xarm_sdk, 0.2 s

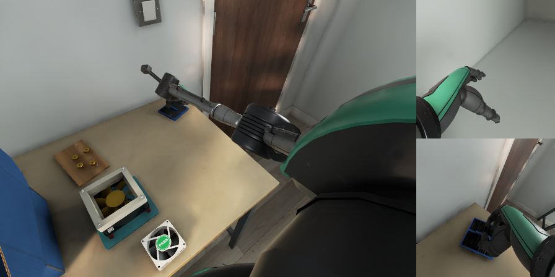R 679 -367 36, 36 11 -93, 30 -95 1, 6, tips 18 32 106, 18 62 108, 6 44 74, -10 40 66, -21 39 60. L 406 436 742, 99 -7 15, -3 -96 -27, 96, tips 15 12 123, 21 -106 124, 4 -106 125, -13 -107 122, -28 -104 102. Base. Head -39 46. Camera 88 -51 568, 50 -44 -75, -63 -78 4
right.set_servo_cartesian([678.5, -367.1, 36.4, 179.6, -21.8, 17.7])
right.set_gripper_position(55)
right.move_thumb(17.5, 31.8, 106.1)
right.move_index(17.8, 62.5, 107.5)
right.move_middle(6.2, 43.6, 74.4)
right.move_ring(-9.9, 40.3, 66.2)
right.move_little(-21.4, 39.1, 59.9)
left.set_servo_cartesian([406.3, 435.9, 742.2, -61.8, -72.1, -121.2])
left.set_gripper_position(850)
left.move_thumb(15.1, 12.0, 123.1)
left.move_index(21.1, -105.7, 124.2)
left.move_middle(4.0, -106.2, 125.3)
left.move_ring(-12.6, -106.9, 121.5)
left.move_little(-28.1, -104.4, 102.2)
base.move(0.0, 0.0, 0.0)
head.move(-38.8, 45.8)

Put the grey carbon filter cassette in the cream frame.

right.set_servo_cartesian([677.9, -366.5, 35.0, 179.5, -21.8, 17.8])
right.set_gripper_position(57)
right.move_thumb(17.6, 31.6, 106.2)
right.move_index(17.3, 62.6, 107.5)
right.move_middle(6.1, 44.1, 74.2)
right.move_ring(-9.9, 40.3, 66.6)
right.move_little(-21.1, 39.1, 60.4)
left.set_servo_cartesian([406.3, 436.0, 742.2, -61.8, -72.1, -121.2])
base.move(0.1, 0.0, 0.0)
